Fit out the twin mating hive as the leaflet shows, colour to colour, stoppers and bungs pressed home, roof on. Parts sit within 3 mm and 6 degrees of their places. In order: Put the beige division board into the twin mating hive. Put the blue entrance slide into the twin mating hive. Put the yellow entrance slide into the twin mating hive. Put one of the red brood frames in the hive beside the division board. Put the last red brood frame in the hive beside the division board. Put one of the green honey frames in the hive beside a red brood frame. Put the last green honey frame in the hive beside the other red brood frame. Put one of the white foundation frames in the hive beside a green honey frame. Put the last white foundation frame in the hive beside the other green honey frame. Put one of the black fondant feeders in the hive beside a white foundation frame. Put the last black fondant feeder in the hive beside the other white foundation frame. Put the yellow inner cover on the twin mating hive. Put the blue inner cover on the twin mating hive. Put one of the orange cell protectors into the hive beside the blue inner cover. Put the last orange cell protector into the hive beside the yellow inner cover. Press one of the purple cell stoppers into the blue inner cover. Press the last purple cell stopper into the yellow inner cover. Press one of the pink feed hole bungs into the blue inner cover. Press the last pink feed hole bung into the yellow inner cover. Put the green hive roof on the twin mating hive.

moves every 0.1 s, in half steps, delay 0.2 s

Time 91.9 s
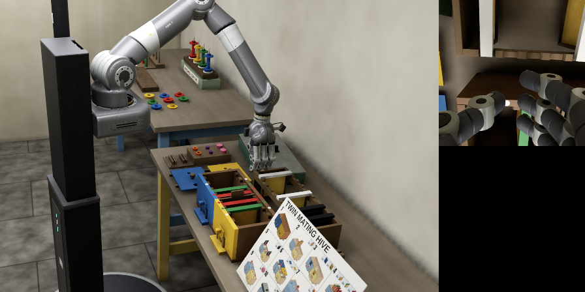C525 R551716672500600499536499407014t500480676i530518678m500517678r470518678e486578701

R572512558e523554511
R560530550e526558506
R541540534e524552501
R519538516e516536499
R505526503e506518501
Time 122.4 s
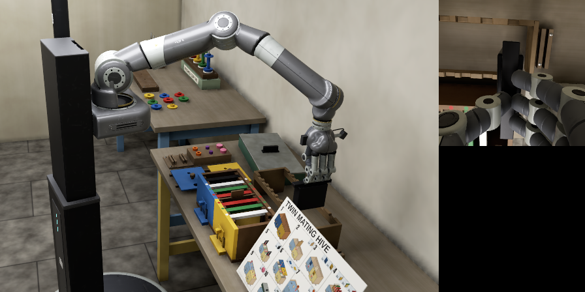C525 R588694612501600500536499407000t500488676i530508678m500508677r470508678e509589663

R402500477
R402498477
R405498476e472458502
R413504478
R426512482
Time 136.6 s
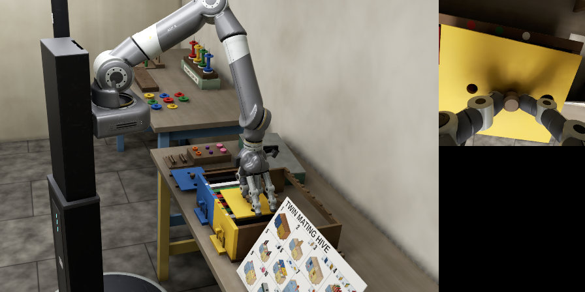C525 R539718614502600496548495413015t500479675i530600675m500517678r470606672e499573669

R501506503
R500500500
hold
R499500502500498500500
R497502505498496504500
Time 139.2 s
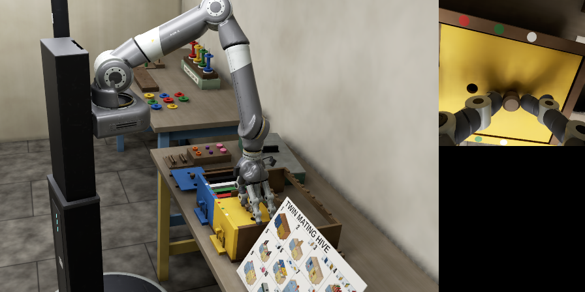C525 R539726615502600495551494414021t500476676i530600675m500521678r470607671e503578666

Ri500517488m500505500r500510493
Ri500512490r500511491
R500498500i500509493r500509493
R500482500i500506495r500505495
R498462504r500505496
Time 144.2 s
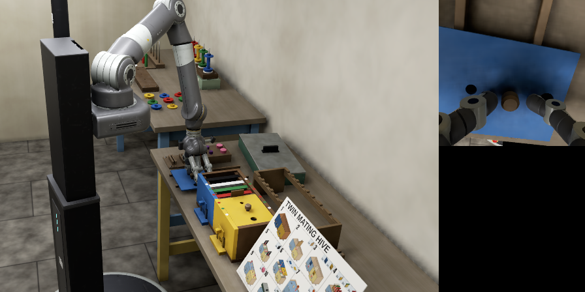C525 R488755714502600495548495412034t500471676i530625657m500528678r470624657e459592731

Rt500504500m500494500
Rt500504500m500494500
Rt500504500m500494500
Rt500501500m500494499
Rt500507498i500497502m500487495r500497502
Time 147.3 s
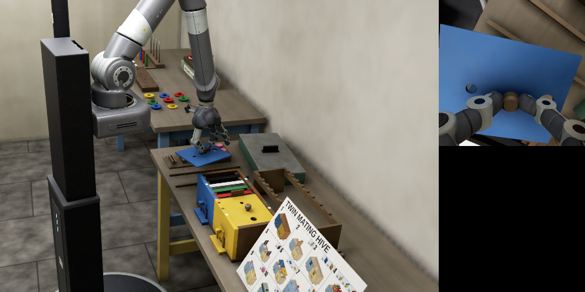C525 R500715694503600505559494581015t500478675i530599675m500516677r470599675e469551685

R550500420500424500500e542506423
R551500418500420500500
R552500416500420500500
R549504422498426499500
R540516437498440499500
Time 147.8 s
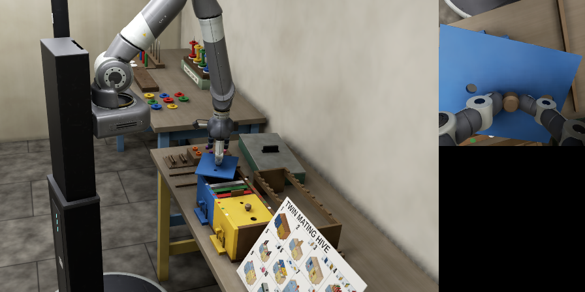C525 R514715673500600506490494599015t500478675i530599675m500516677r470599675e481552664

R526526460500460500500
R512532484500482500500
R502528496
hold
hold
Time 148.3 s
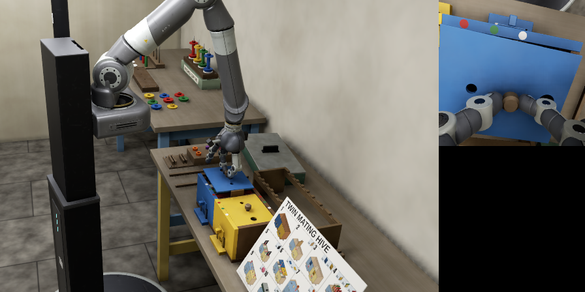C525 R522721661497600505451494587015t500478675i530599675m500516677r470599675e490558651

hold
R500500500
R500502500499498502500
R502504496497494505500
R504508495496494507500
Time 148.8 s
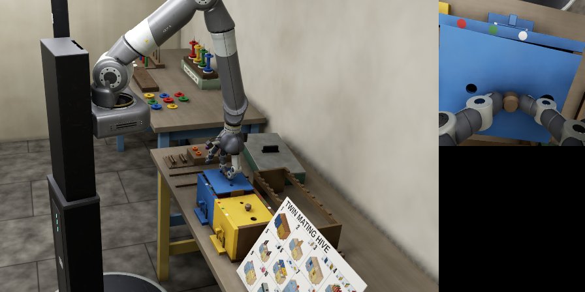C525 R521722661497600505452494587015t500478675i530599675m500516677r470599675e491559651

R504512497497498505500
R503510499
R504506502
R504504502
R502506501502500496500
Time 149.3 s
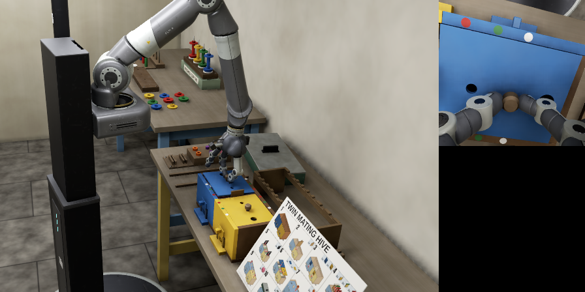C525 R522724660493600503449494586015t500478675i530599675m500516678r470599675e493562653

R500506500503500495500
R498506499502498492500
R497506501
R497504501501500498500
hold
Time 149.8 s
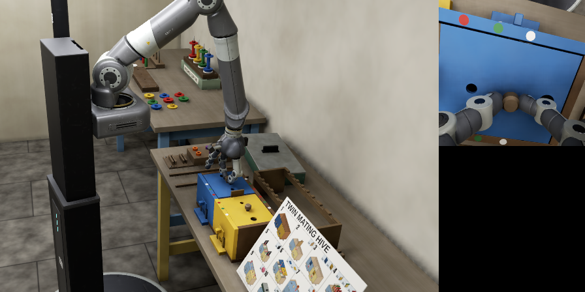C525 R522726660497600504449495586014t500478675i530599675m500516678r470599675e494563652

hold
Rt500513495m500481492
Rt500501500m500498500
Rt500499500m500501500
Rt500497500m500502500
Rt500497499m500503499
Rt500493500i500506497m500508500r500506497
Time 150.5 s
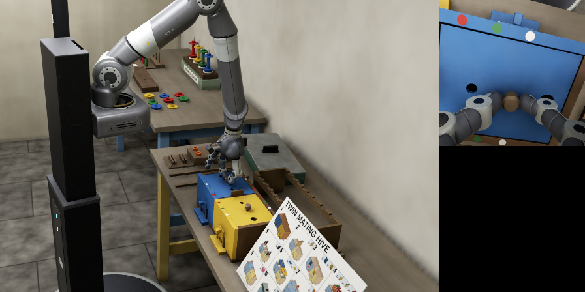C525 R522726660497600504449495586018t500477676i530599675m500518678r470599675e494563651

Rt500493500i500514491m500508500r500515491
Rt500496500i500514491r500519487
Rt500499500i500513491r500515489
Ri500513490r500510492
R500492500i500510492r500507494
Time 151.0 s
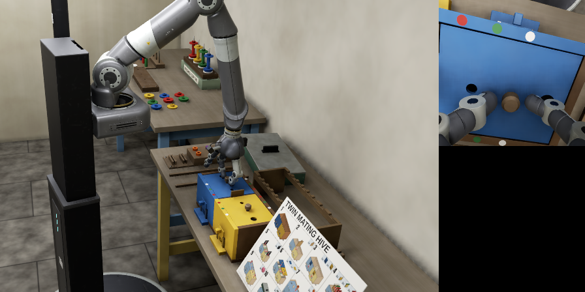C525 R522726660497600504449495586033t500470675i530610668m500526678r470612667e494563651

R500474500i500507494r500505496
R496460513t500504500m500495500r500504497
R487456540500502500500i500502498
R478468567498504499500t500504501m500495500
R473486587498506499500t500504501m500495500
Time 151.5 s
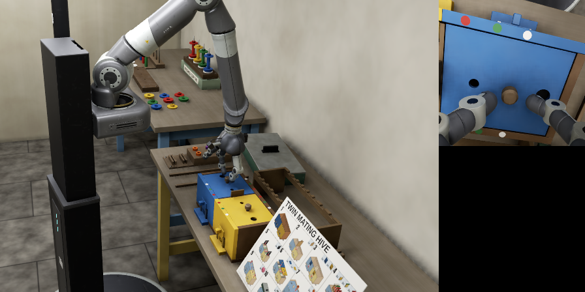C525 R522721661498600505449495586032t500471675i530624658m500526678r470625657e490559652

R470502597t500504500m500497500
R471508600500504500500t500502499m500497499r500501499e484506583
R470512599498504499500t500508497i500496504m500488496r500499501e480510586
R469514600498504499500t500502499i500500501m500497499r500501499e481514580
R470516599500504500500t500506498i500496504m500491497r500499501e479516574
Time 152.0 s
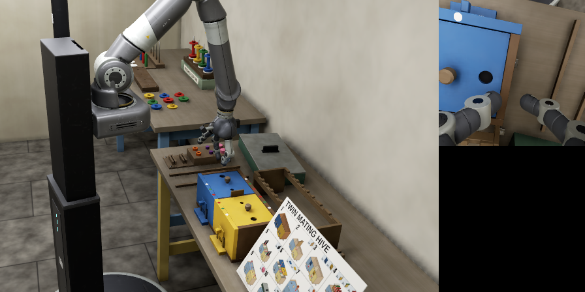C525 R515718684498600504453496588020t500476676i530625657m500520678r470623658e484556670

R470516597500504500500t500499502i500501499m500506503r500502498e477518574
R470516597500504500500
R470516597500504500500i500503497r500503497
R469518596500504500500m500503500
R470518599r500504496
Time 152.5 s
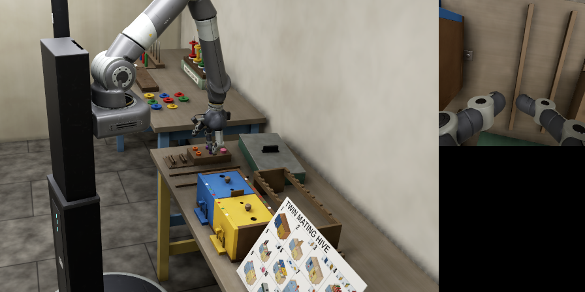C525 R506722712499600502456498590014t500480675i530623658m500517678r470622659e477561692

R470518597498504499500
R470518597
R468516598501504498500
R470516597501504498500e454534558
R471518595500504500500e454538558
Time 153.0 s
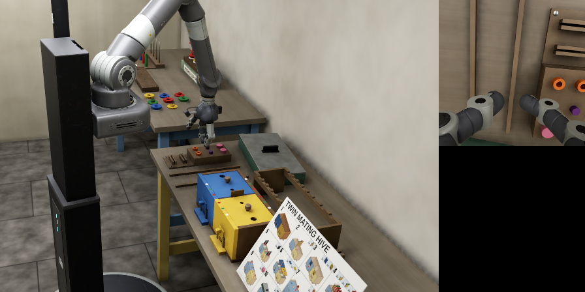C525 R497727739499600501460499592018t500479676i530625657m500519678r470622659e467569711

R470520597500504500500
R471526591
R477542574501502498500
R484548550
R492544525
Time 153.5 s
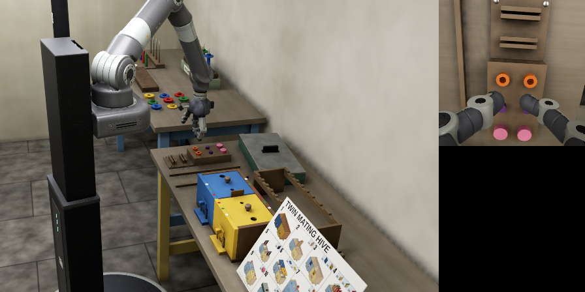C525 R489733766499600500463500593018t500479676i530625657m500520678r470622659e455580726

R499530506
hold
hold
hold
hold
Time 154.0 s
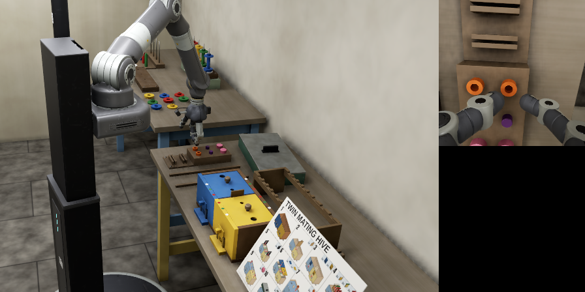C525 R487743773500600500464500593018t500479676i530625657m500520678r470622659e454590732

hold
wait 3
R499514497
R499526497
R501528498
R500522500
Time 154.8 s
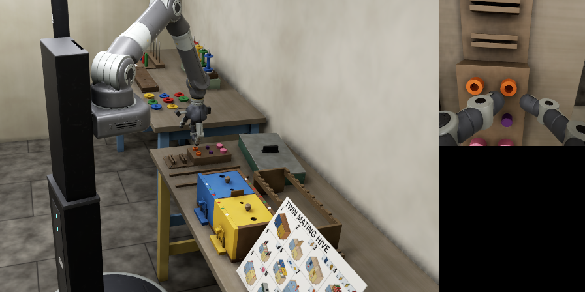C525 R487744773500600500464500593018t500479676i530625657m500520678r470622659e455590732

R498512499500500500500
R498504499
hold
Rt500505500m500497501r500503497
Rt500506500m500496501
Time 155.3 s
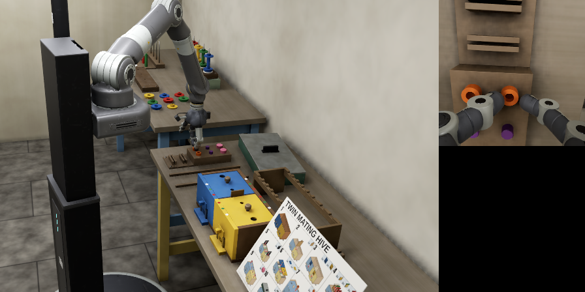C525 R487749772500600500464500593018t500479676i530625657m500520678r470622659e456594733

Rt500506500m500495500
R500500500t500506500m500494500r500503497
Rt500506500m500494500
Rt500506500m500494500
Rt500505499m500494499
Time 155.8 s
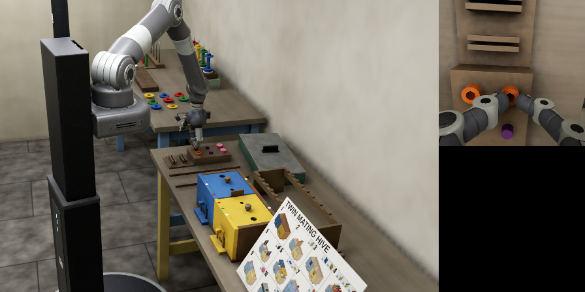C525 R487748772500600500464500593005t500485676i530625657m500514679r470621660e456594733

Rt500506497i500498502m500492496r500503497
Rt500511495i500493506m500484492r500499500
Rt500515492i500493506m500477488r500495504
Rt500515493i500492506r500494505
Ri500492506r500495504
Ri500492506r500496503
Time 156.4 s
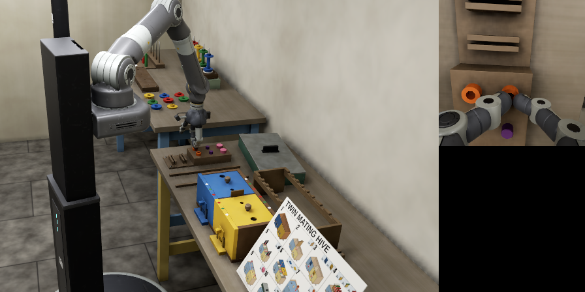C525 R487748772500600500464500593001t500488676i530620661m500511679r470616665e456594733

R500498500i500492505
R500482500i500492505r500497502
R501458498i500492505
R501428494i500492505
R506412483i500492504r500499500
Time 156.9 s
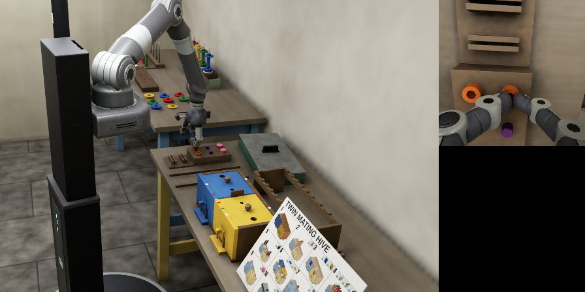C525 R487747772500600500464500593001t500487676i530608669m500511679r470609669e455593733

R517424451
R526446419i500496502r500497501e513438455
R531464404i500496502r500494503e521448452
R533470400r500493504
R531472400r500493504
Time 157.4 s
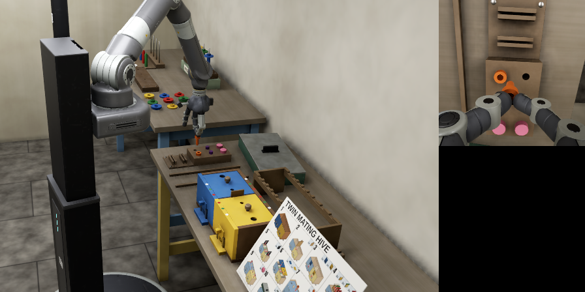C525 R490728762500600501464500593001t500488676i530598675m500511679r470606671e455575723

R531472400
R531474400
R531472400
R533472400
R533472400
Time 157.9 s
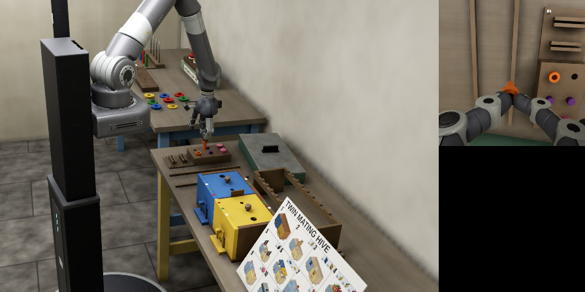C525 R499720734500600501464499593001t500488676i530595677m500511679r470598675e464562706

R531474400e515472443
R531474400
R531472400
R531474400
R532480398
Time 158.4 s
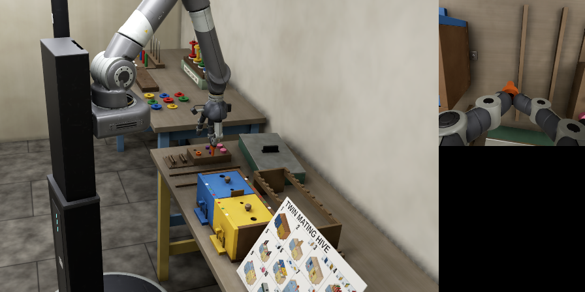C525 R508712707500600501464499593001t500488676i530595677m500511679r470598675e470553688

R532486398
R532492398
R532496398
R533500396
R534502399e522506451
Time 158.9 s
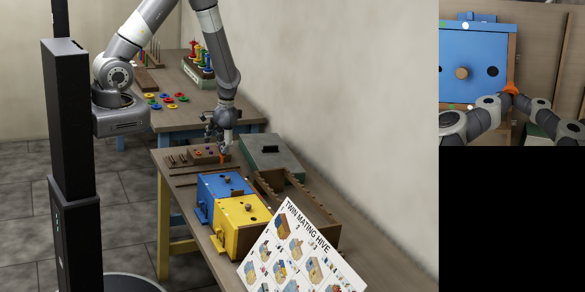C525 R517707678500600501464500593001t500488676i530595677m500511679r470598675e475549669

R530510406
R526518419
R516528450
R508530479
R501520498
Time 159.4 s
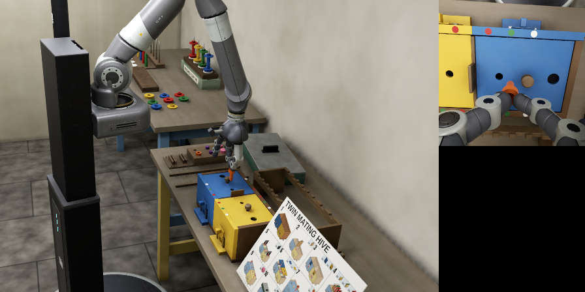C525 R525709652500600501464499593001t500488676i530595677m500511679r470598675e482552654

R499506502
hold
hold
R500506500
R501514498
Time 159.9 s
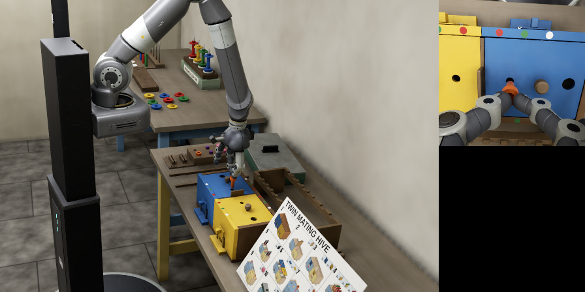C525 R526714649500600500464500593001t500488676i530595677m500511679r470598675e485554653

R502522496
R501526498
R500532500
R500532500
R498528499
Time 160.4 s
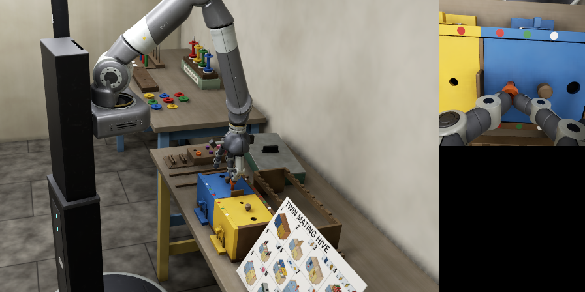C525 R526718648500600500464500593001t500488676i530595677m500511679r470598675e489558652

R498520499
hold
hold
R499502502
hold
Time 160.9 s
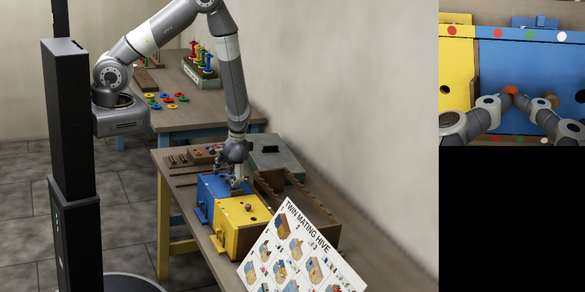C525 R526724648500600500464500593001t500488676i530595677m500511679r470598675e493562651

hold
Rt500509495i500508496m500484492r500506496
Rt500499498i500517491m500498497r500518488
Rt500492499i500528482m500507499r500519488
Rt500491500m500509500r500516489
Rt500492501i500511491m500509502r500511491
Ri500505495m500504501r500508493
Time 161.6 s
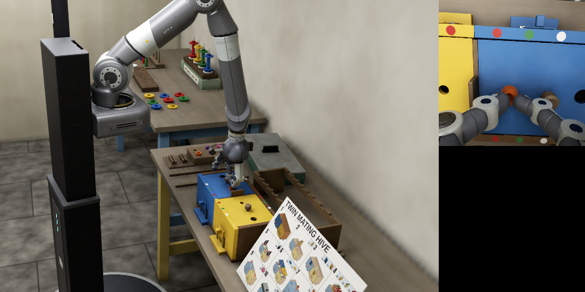C525 R526724649500600500464500593006t500484675i530616664m500514677r470615665e493562651

Rt500498500
R500496500r500503498
R500480500
R498464504
R490458531
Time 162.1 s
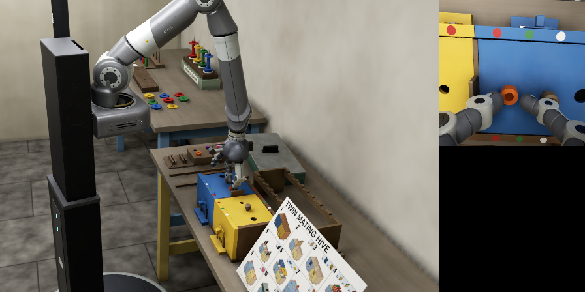C525 R526723649500600500464500593018t500478676i530624657m500520678r470625656e492561651

R482462560
R477480584
R471496595e478494572
R470502599
R469504600
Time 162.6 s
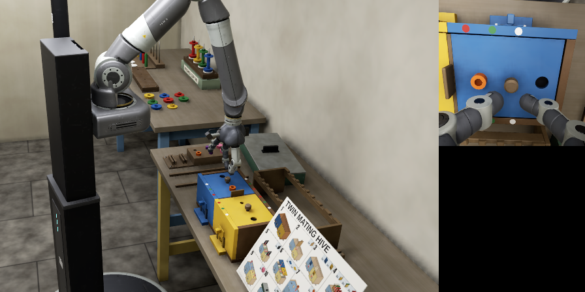C525 R521715666500600500464500593018t500478676i530625657m500520678r470625657e484555664

R470508599
R470512597
R470514597
R470518599
R470520599
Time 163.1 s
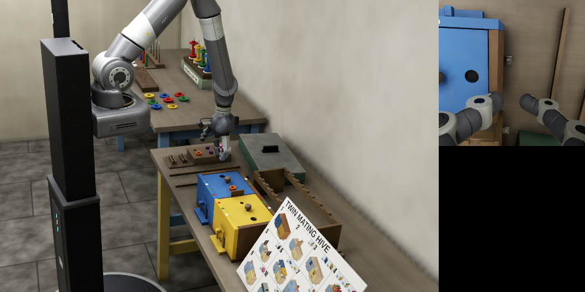C525 R513717690500600500464500593018t500478676i530625657m500520678r470625657e479556679

R470520597e475524570
R470522594
R471522595
R470522597
R470522597
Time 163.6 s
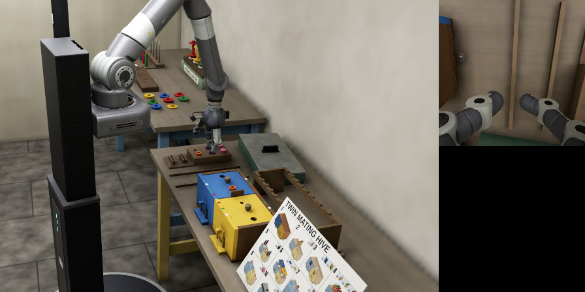C525 R505723717500600500464500593018t500478676i530625657m500520678r470625657e472562699

R470522597
R470522597
R471522595
R472526593e463542553
R476540577
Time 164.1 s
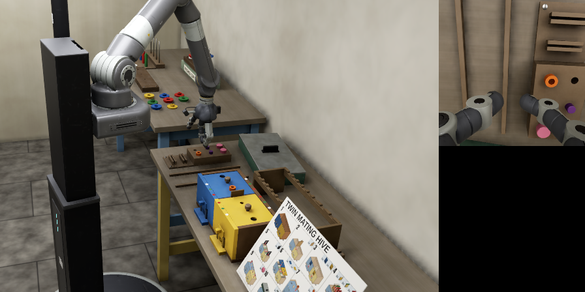C525 R496730745500600499464501593018t500478676i530625657m500520678r470625657e463571715

R480552559
R490548533
R497536512
R499518502
hold
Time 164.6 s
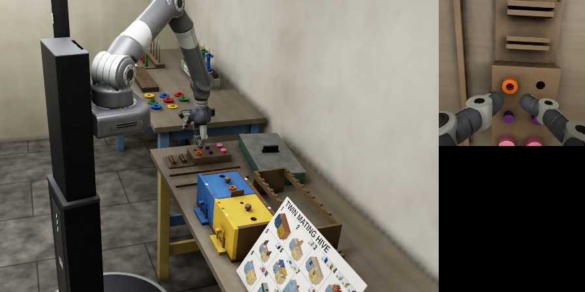C525 R491741761500600499464501593018t500478676i530625657m500520678r470625657e457585728

hold
hold
R501512498
R501526498
R500528500
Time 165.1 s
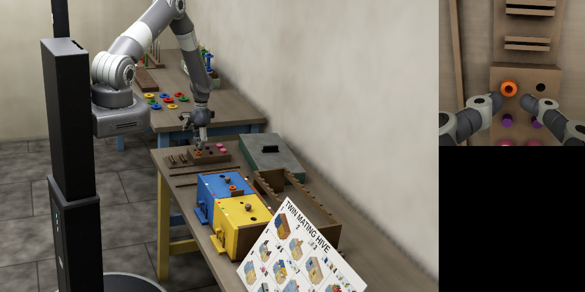C525 R491743761500600500464500593018t500478676i530625657m500520678r470625657e458586728

R499522497
R499512497
hold
hold
Rt500504500m500495500
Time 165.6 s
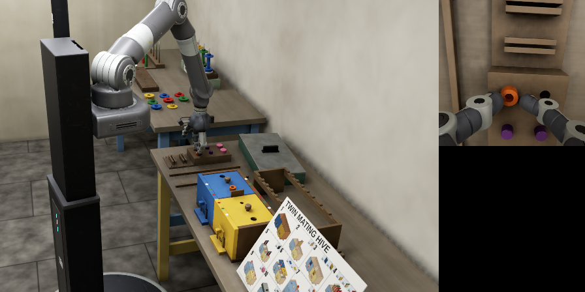C525 R491749761500600500464500593018t500478676i530625657m500520678r470625657e460591730

hold
Rt500504500m500494500
Rt500504500m500494500
Rt500504500m500494500
Rt500504500m500494499
Rt500504500m500495499
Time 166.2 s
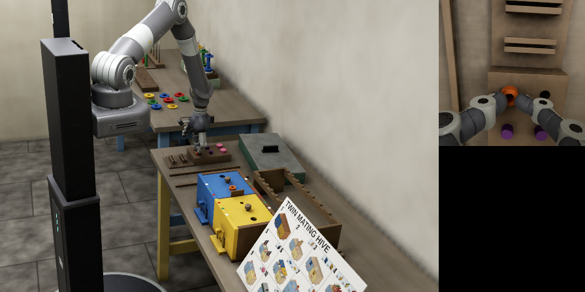C525 R491749761500600500464500593007t500483676i530625657m500513679r470625657e460591730

Rt500504500
Rt500502499i500500501m500496498
Rt500507497i500497503m500488495r500495504
Rt500511494i500493506m500480490r500493506
Rt500514494i500493506m500478489r500493506
Ri500492506r500492506
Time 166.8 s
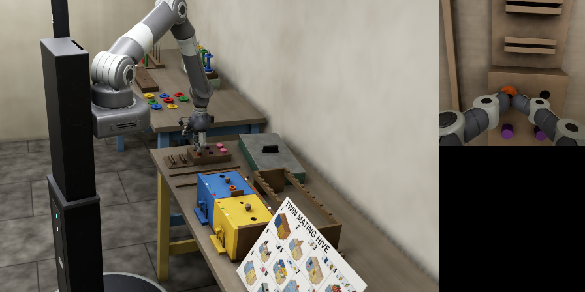C525 R491748761500600500464500593001t500485676i530623658m500509678r470622659e460591730

Ri500492506r500492506
Ri500492506r500492506
Ri500492505r500492505
Ri500492505r500492505
Ri500492505r500492505
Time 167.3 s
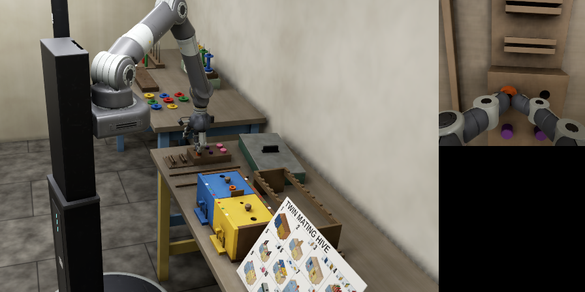C525 R491748761500600500464500593001t500485676i530612667m500509678r470612667e460591730

Ri500492505r500492504
R500498500i500492504
R500480500
R501458498r500496502
R504430493i500497501r500496502
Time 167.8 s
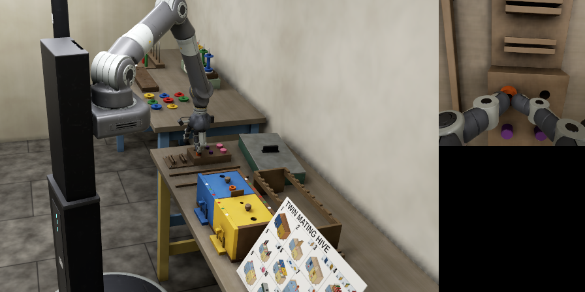C525 R491748761500600500464500593001t500485676i530600674m500509678r470599674e460591729

R506414483e478432472
R516422454
R523442425
R530458406
R532466402
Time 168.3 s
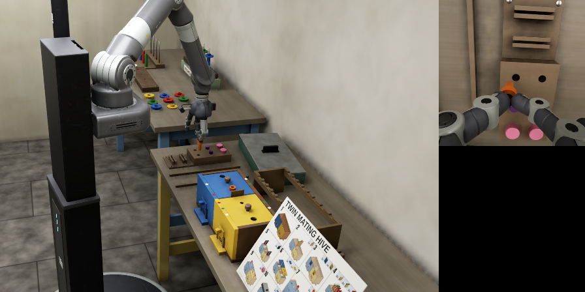C525 R493730756500600500464500593001t500485676i530595676m500509678r470595676e457575722

R530468401
R530468401
R532470402e521466443
R532470402
R530468401
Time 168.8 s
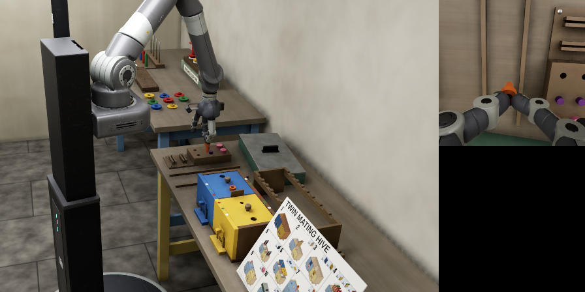C525 R501720729500600501464500593001t500485676i530595676m500509678r470595676e466562705

R530468401
R533470400
R533472400
R531476400
R531482400e512486448
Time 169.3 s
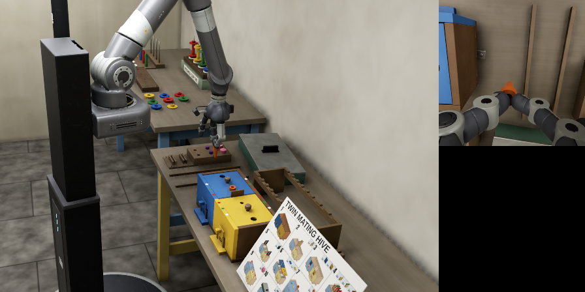C525 R510711702500600501464499593001t500485676i530595676m500509678r470595676e471553686

R532490398
R534496399
R534498399
R533498396
R532500398
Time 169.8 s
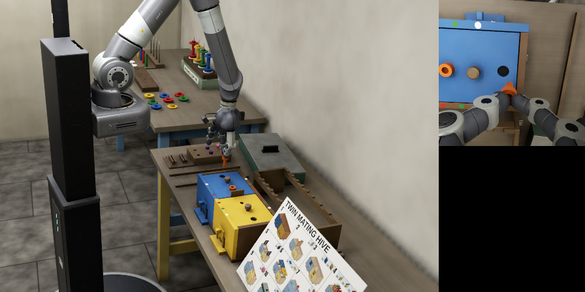C525 R519707674500600501464499593001t500485676i530595676m500509678r470595676e476549669

R532500398
R532500398e519512452
R531502400
R530510408
R526520419
